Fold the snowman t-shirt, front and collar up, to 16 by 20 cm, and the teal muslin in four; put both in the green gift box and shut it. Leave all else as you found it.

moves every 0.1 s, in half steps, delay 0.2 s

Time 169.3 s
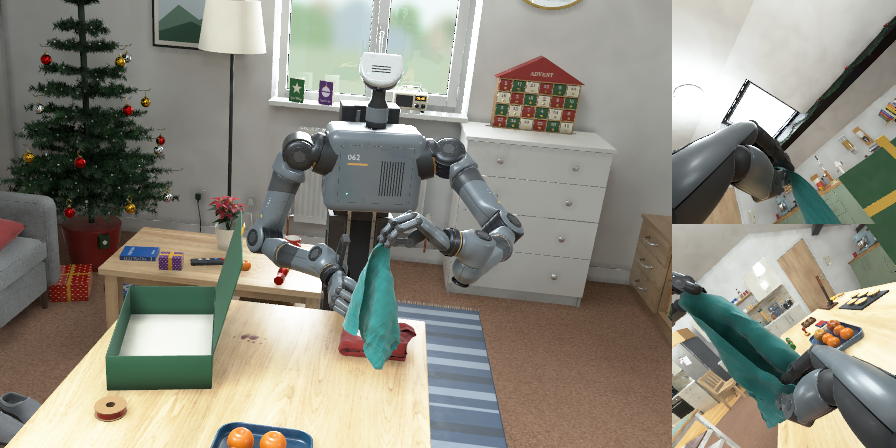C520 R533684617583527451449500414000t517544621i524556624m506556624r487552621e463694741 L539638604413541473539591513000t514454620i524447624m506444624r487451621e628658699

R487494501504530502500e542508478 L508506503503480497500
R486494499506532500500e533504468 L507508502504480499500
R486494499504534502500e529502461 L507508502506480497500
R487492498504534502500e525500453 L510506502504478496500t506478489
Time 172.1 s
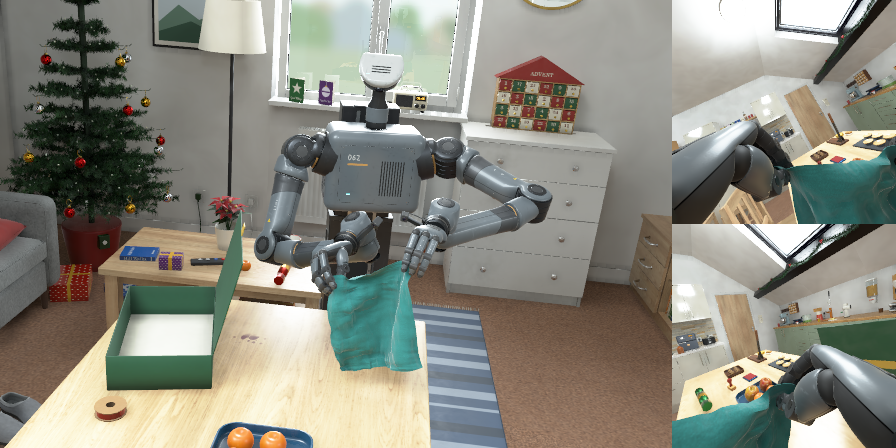C520 R512666606518559421414471458000t516545621i524555624m506557624r487551621e466688713 L554651600468575442512564576000t514454620i524447624m506445624r487451621e645637704

R493486495511478525500 L504510502510492499500
R495486497510478526500e474472467 L504510502511494501500
R495488497511476528500 L504510502511494501500
R497488497513474526500 L504508502510494499500
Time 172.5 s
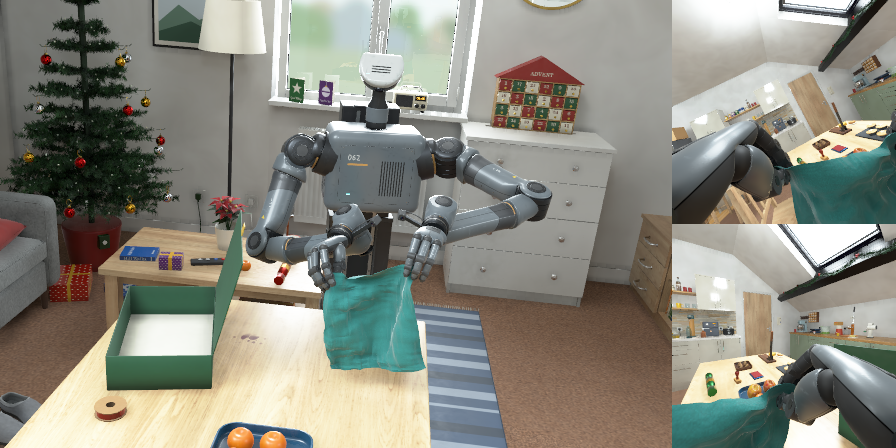C520 R511664605517569430429459442000t515545621i524555624m506557625r487551621e459684709 L555654600471579446507558581000t514454620i524446624m506445624r487451621e644635703

R497490497513474526500 L504508502510494499500
R497490497511474525500 L503510503511494501500
R497490497511474525500 L503508503510496502500
R499490499511474525500 L503506503507498502500
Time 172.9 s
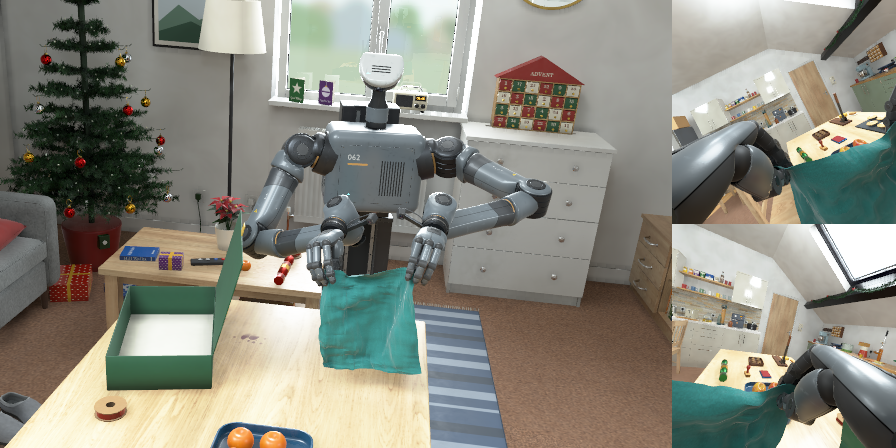C520 R510661604515579440451453427000t515546621i524555624m506557625r487551621e452679706 L556656599474583451503551586000t514454620i524446624m506445624r487451621e643633701

R499492499511476525500 L504506502507496502500
R500492500512476522500 L503508503508496500500
R501492499512476522500e486462467 L501508501508498500500
R499492499510478520500 L501506501506500500500
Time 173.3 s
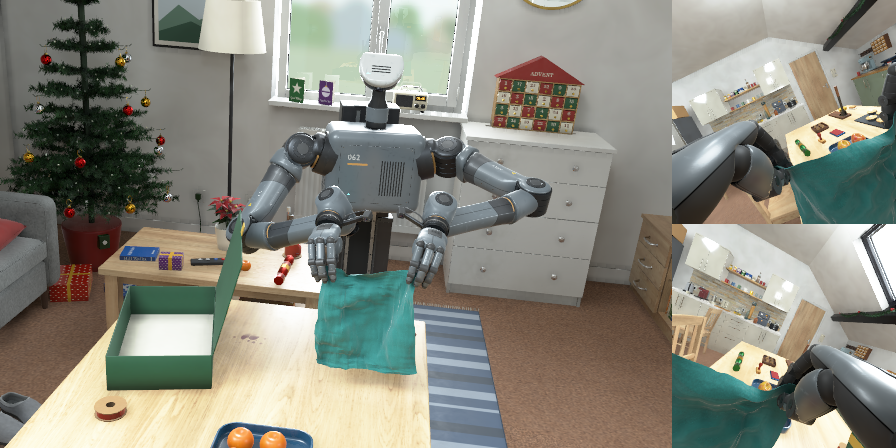C520 R509660603510586450475453415000t515546621i524555624m506558625r487551621e447673702 L557657599473586456500546589000t514453620i524446624m506445624r487451621e643632701

R500496500506484513500 L500504503503500500500
L501502504
R500500503
hold
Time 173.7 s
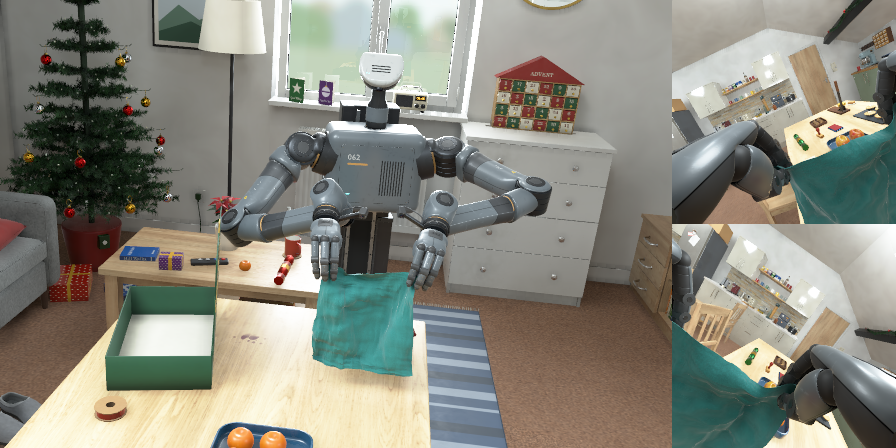C520 R509658603505590456493457410000t514546621i524555624m506558625r487551621e444668699 L557658599473587459499542591000t514453620i524446624m506445624r487451621e643631700

hold
hold
hold
hold
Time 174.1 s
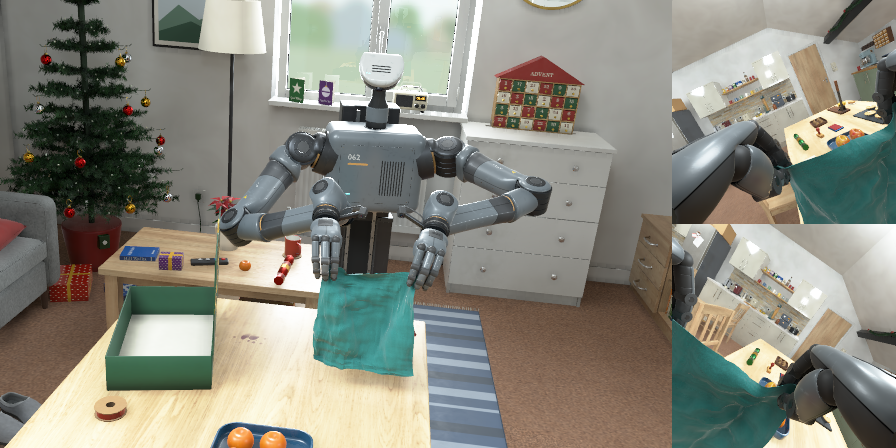C520 R509658603506590456493457410000t514546621i524555624m506558625r487551621e444668699 L557658599473587459499542591000t514453620i524446624m506445624r487451621e643631700

hold
Re521504487
Re544526493
Re565544498
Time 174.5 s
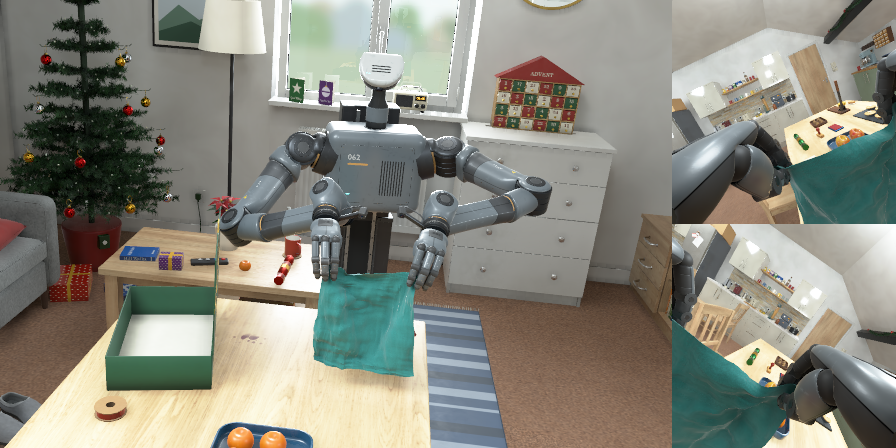C520 R509658603506590456493457410000t514546621i524555624m506558625r487551621e445669700 L557658599473587459499542591000t514453620i524446624m506445624r487451621e643631700

Re575544503
Re578540503
Re581532503
Re583528503
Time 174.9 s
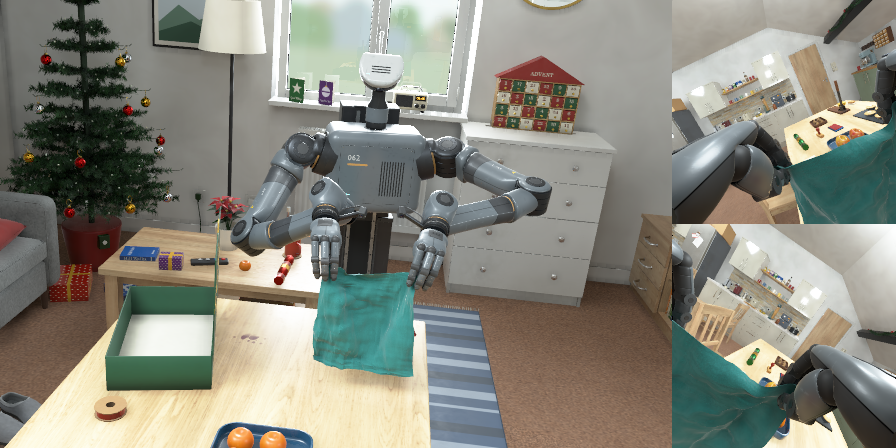C520 R509658603506590456493457410000t514546621i524555624m506558625r487551621e458680703 L557658599473587459499542591000t514453620i524446624m506445624r487451621e643631700

Re583520503
Re583514503
Re583508503
Re565500498
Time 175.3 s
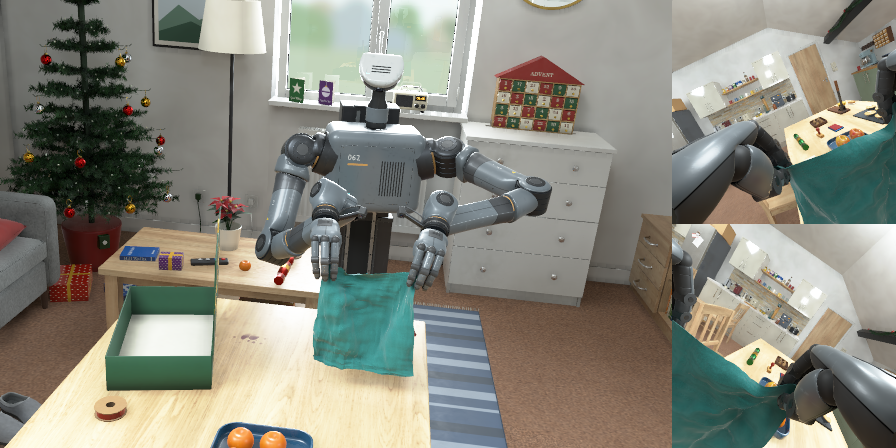C520 R509658603506590456493457410000t514546621i524555624m506558625r487551621e475687707 L557658599473587459499542591000t514453620i524446624m506445624r487451621e643631700

hold
R498500504500502503500
hold
R500500503500500500500
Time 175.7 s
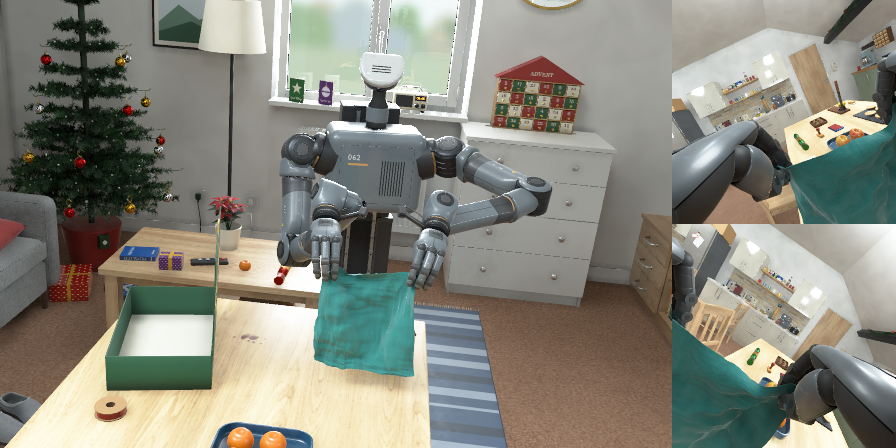C520 R510658603506590456493457410000t514546621i524555624m506558625r487551621e484688709 L557658599473587459499542591000t514453620i524446624m506445624r487451621e643631700

hold
R500500503
hold
hold
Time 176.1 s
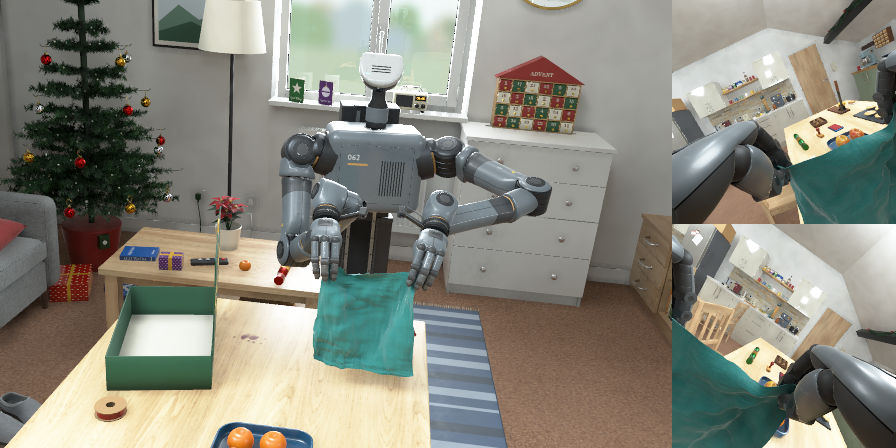C520 R509658603505590457493457410000t514546621i524555624m506558625r487551621e483688709 L557658599473587459499542591000t514453620i524446624m506445624r487451621e643631700

hold
hold
R499504517e486496491 L502502514
R498506528e468498497 L504502529
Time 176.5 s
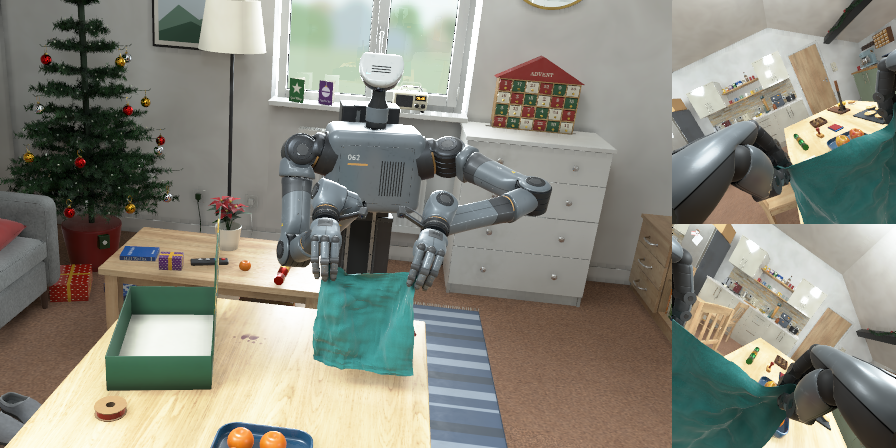C520 R509658603505590457493457410000t514546621i524555624m506558625r487551621e483688709 L557658599473587459499542591000t514453620i524446624m506445624r487451621e643631700

R497510535e457500500 L502502538501498501500
R495512539e456500505 L505506541
R496516544e457502509 L505510544
R497518545499500499500e472504517 L506512546
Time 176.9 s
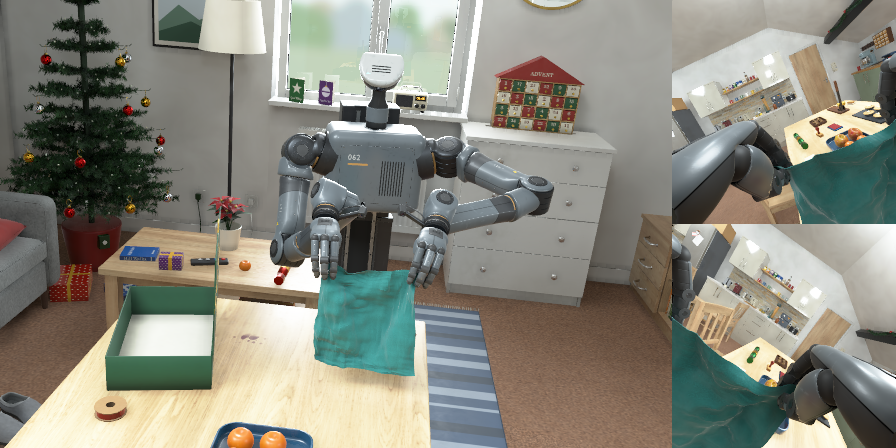C520 R509660608505590456493457410000t514546621i524555624m506558625r487551621e475689713 L558659605473587459498542591000t514453620i524446624m506445624r487451621e646631704

R499520544 L504516547
R500522545 L504518547e504506507
R502524544 L503520546e503506506
R501526540 L503520540e503508506
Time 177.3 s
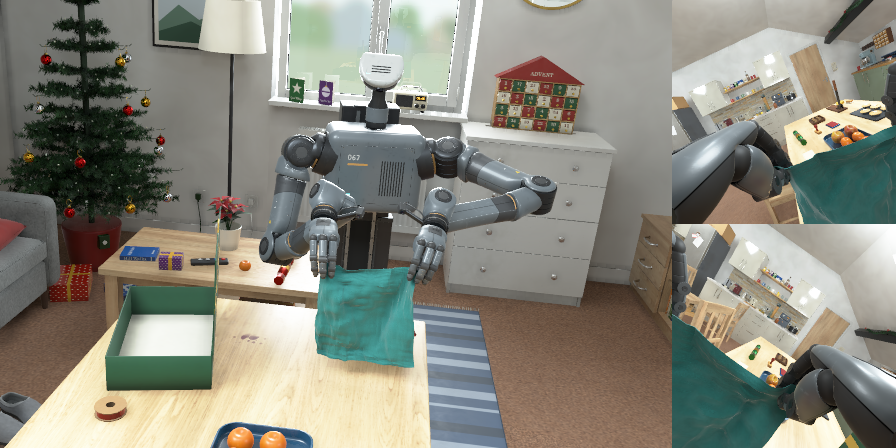C520 R508664619506590456492456410000t514546621i524555624m506558625r487551621e470692722 L559662616473587459498542591000t514453620i524446624m506445624r487451621e650632709

R502528536 L502524536
R502526533 L502526533
R501524528 L501526528
R502520523 L502522523
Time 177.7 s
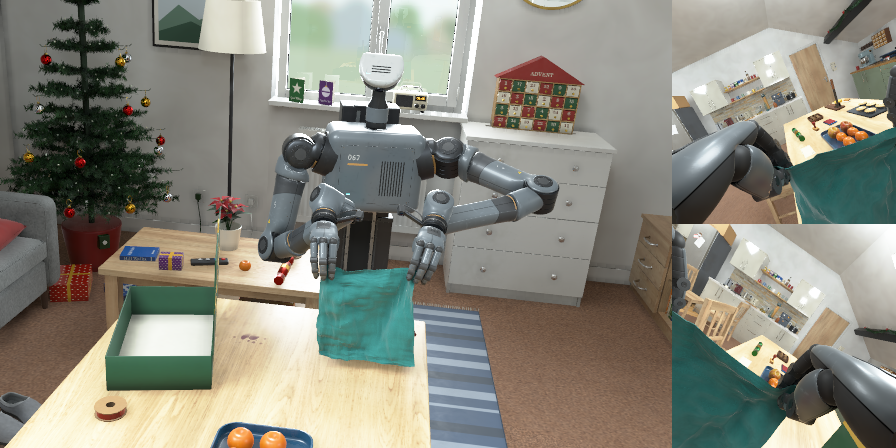C520 R509669625506590456492456410000t514546621i524555624m506558625r487551621e468694731 L559666622473587459498542591000t514453620i524446624m506445624r487451621e652634713

R502514514 L499514514
hold
R500502503
hold
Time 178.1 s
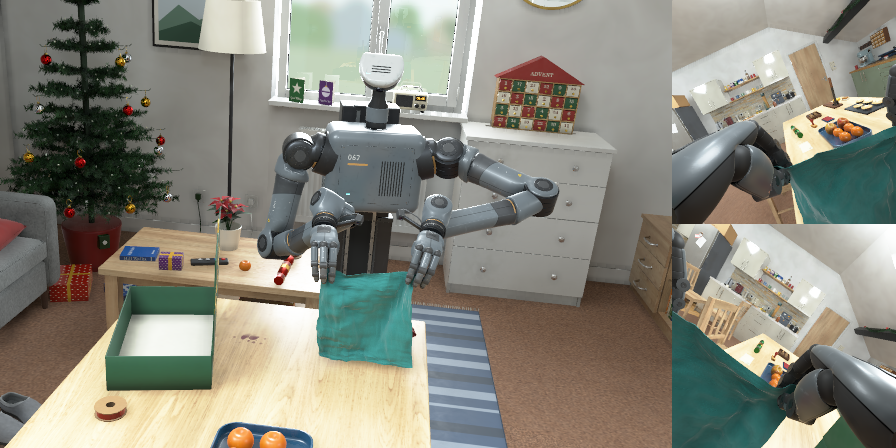C520 R509673629506590456492456410000t514546621i524555624m506558625r487551621e467695736 L560670626473587459498542591000t514453620i524446624m506445624r487451621e653636714

hold
hold
hold
hold
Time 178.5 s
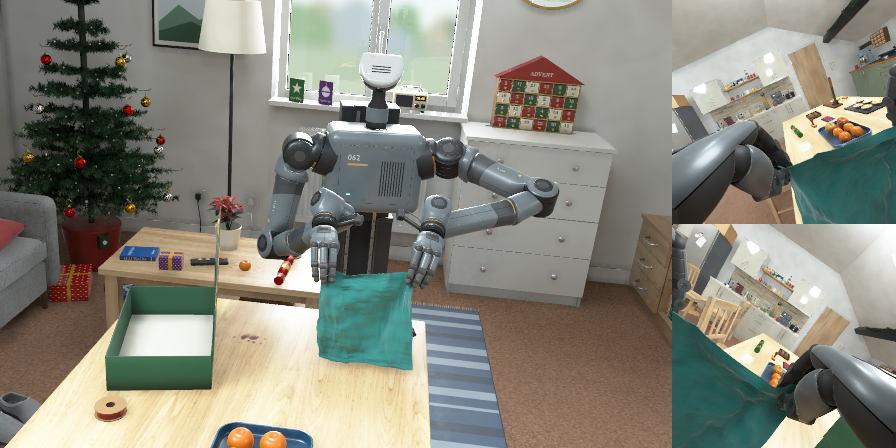C520 R509672629506590456492457410000t514546621i524555624m506558625r487551621e467695735 L560670626473587459498542591000t514453620i524446624m506445624r487451621e653636714

hold
hold
hold
R500508497 L500508497
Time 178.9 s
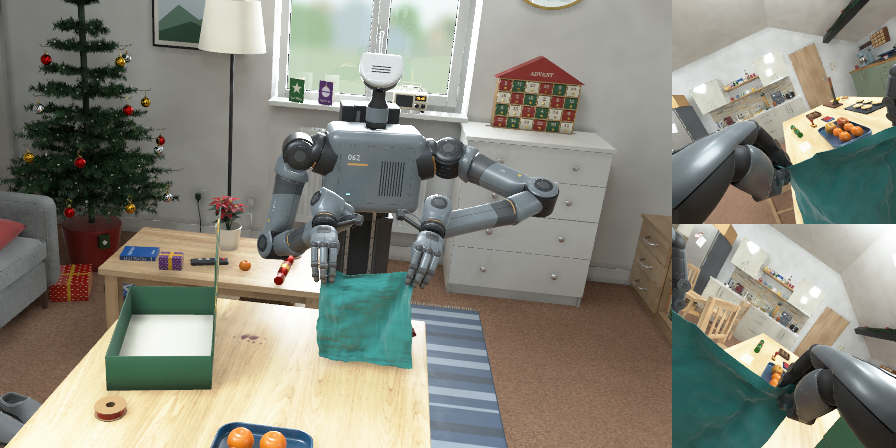C520 R509672629506590456492457410000t514546621i524555624m506558625r487551621e467695735 L560670626473587459498542591000t514453620i524446624m506445624r487451621e653636714

R499516490 L499516490
R498520486 L499520487
R498520486 L498520486
R499520484 L497520484
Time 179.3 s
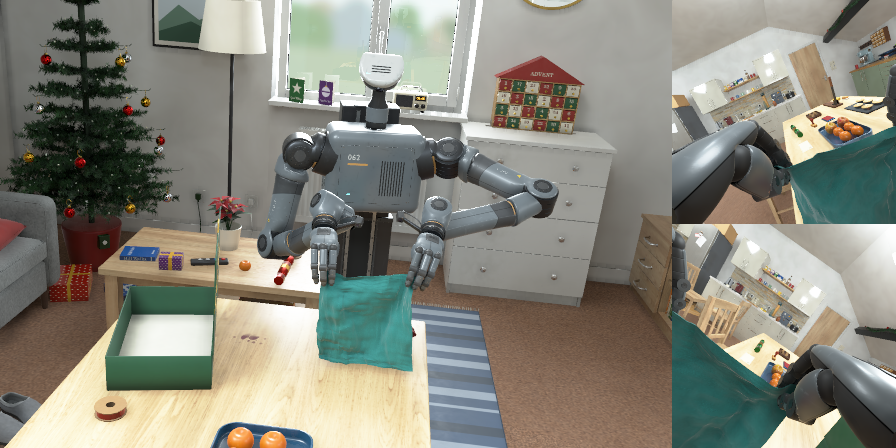C520 R509675626506590456492457410000t514546621i524555624m506558625r487551621e467695735 L560672624473587459498542591000t514453620i524446624m506445624r487451621e652637713

R500520482 L498520483
R498522480 L500522479
R497522479 L498522477
R497522476 L497522476e476512473
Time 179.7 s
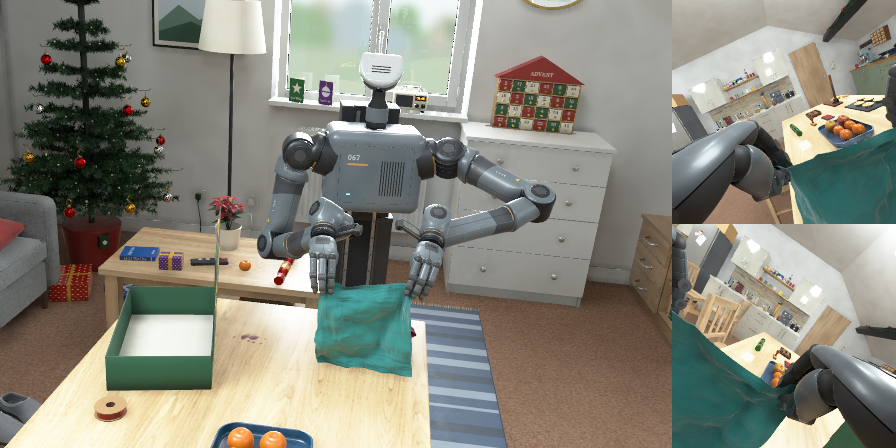C520 R509679622506590456492457410000t514546621i524555624m506558625r487551621e467694734 L559676620473587459498542591000t514453620i524446624m506445624r487451621e650640711

R499522474 L496522474e475510472
R499522472 L499522472e476510473
R497522470 L499520469
R498522467 L498520467
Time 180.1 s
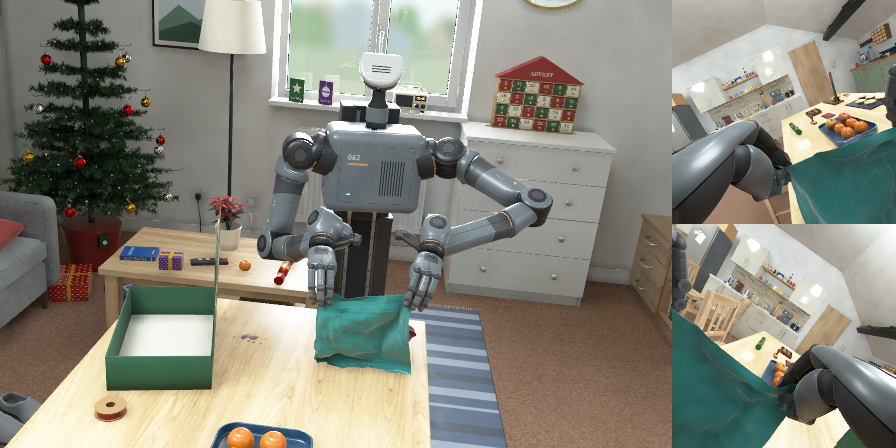C520 R508684615506590456492457410000t514546621i524555624m506558625r487551621e467694731 L559681612473587459498542591000t514453620i524446624m506445624r487451621e647642708

R498518467 L496520469
R496518466 L498520467
R498520464 L498518464
R499520466500498500500 L496518466
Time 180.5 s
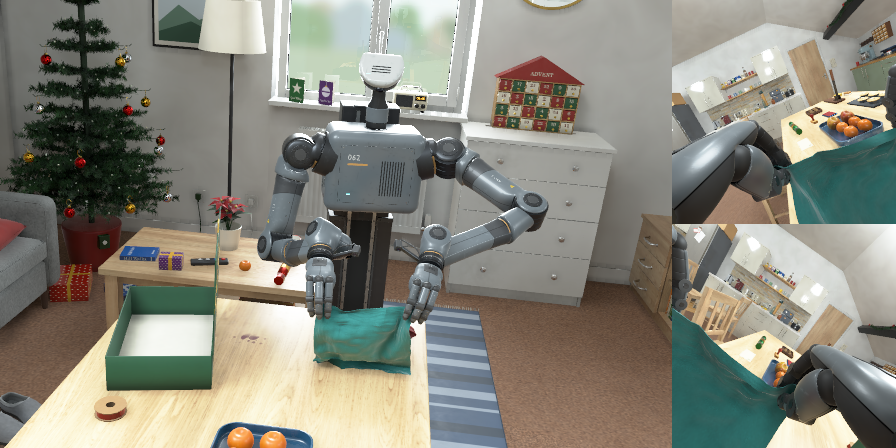C520 R507688607506590456492457410000t514546621i524555624m506558625r487551621e468693727 L558685604473587460498542591000t514453620i524446624m506445624r487451621e643645705

R498520467 L496520466
R496520466 L498520467e462508470
R496518466 L498518467e461506468
R498518467 L498518467e459510469
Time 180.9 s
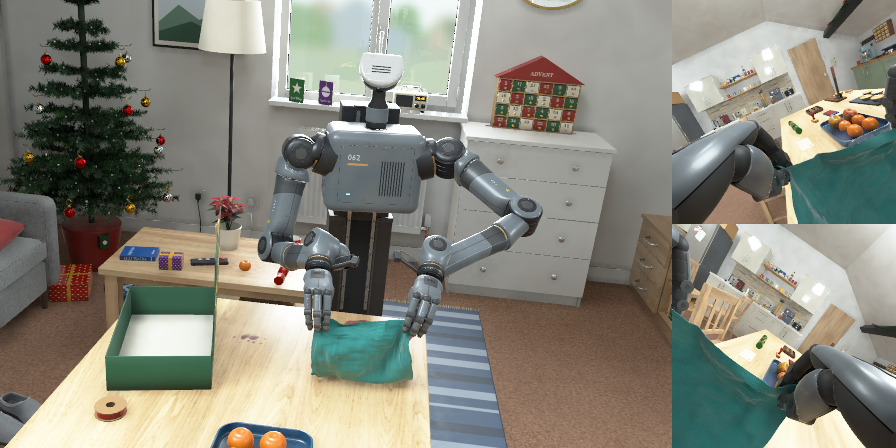C520 R507692600506590457493457410000t514546621i524555624m506558625r487551621e469692722 L557689597473587460498542591000t514453620i524446624m506445624r487451621e638647701

R499518469 L499518469e458512471
R497516470 L497516470e456510472
R497516470 L497516470e455510473
R497516473 L497516473e455510473
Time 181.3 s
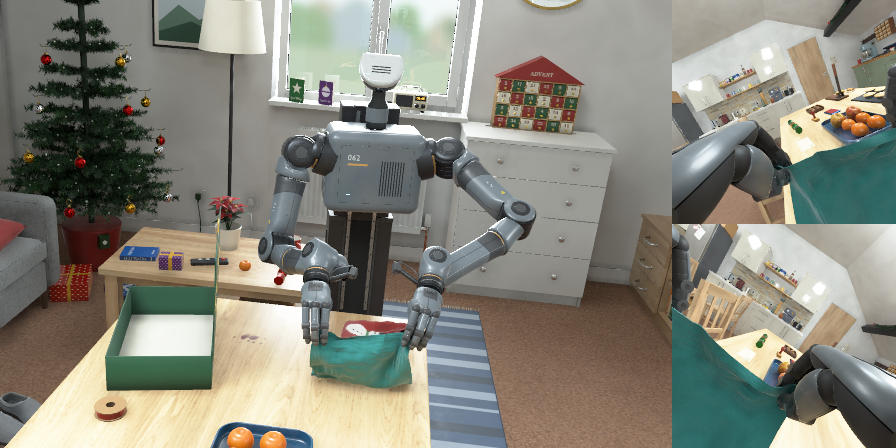C520 R506696591506590457493457410000t514546621i524555624m506558625r487551621e470690717 L557693588473587460498542591000t514453620i524446624m506445624r487451621e633649697

R497516473 L499516474e455508473
R499514474 L499514474
R498512477 L498512477
R497512479 L498512480
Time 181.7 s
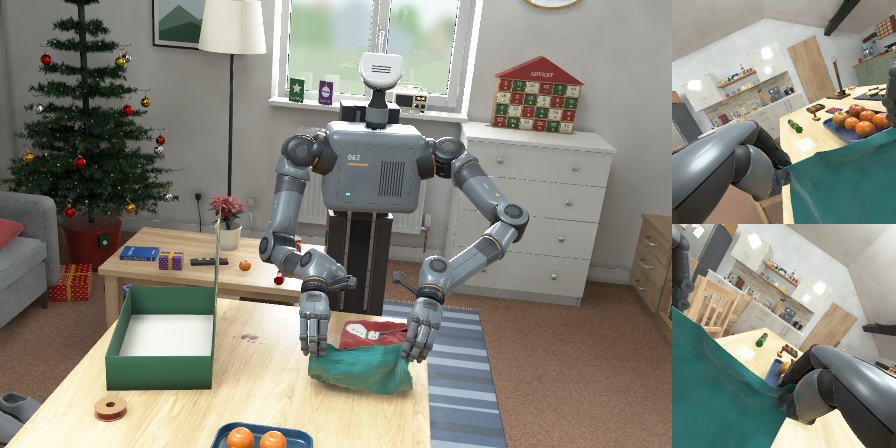C520 R506699584506590456493457410000t514546621i524555624m506558625r487551621e471688712 L556696582473587460498542591000t514453620i524446624m506445624r487451621e627650694

R498510480 L498512483
R498510483 L498510486
R499508487 L499510487
R500506494 L500506494
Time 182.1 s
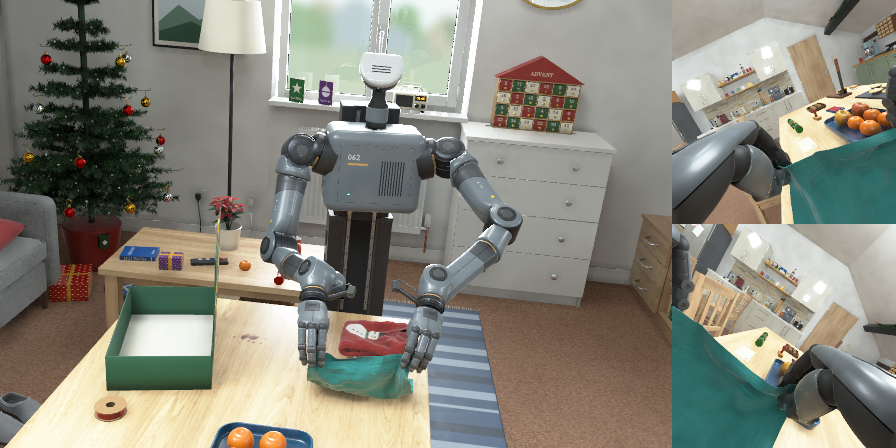C520 R505701578506590456493457410000t514546621i524555624m506558625r487551621e472687708 L556699576473587459498542591000t514453620i524446624m506445624r487451621e623651692

hold
hold
hold
hold
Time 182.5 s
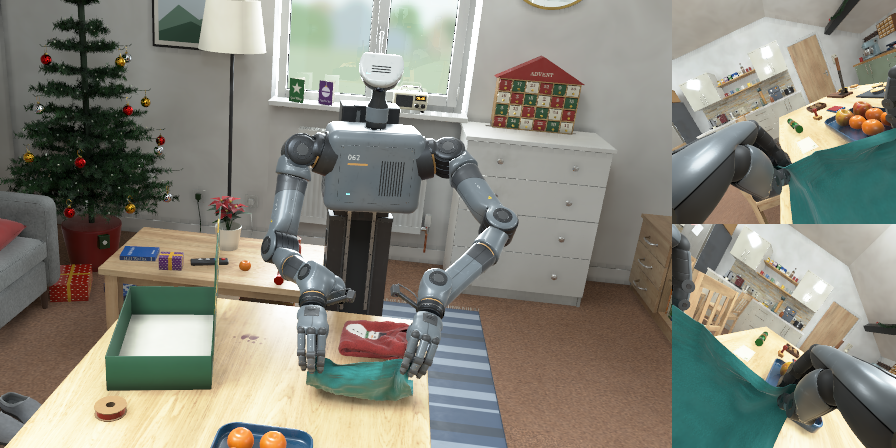C520 R505702577506590456493457410000t514546621i524555624m506558625r487551621e473686707 L556699574473587459498542591000t514453620i524446624m506445624r487451621e621652692

hold
R500500503
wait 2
R500506508 L501508510
R501512513 L502514514500500497500
R502516514499500501500 L500516518
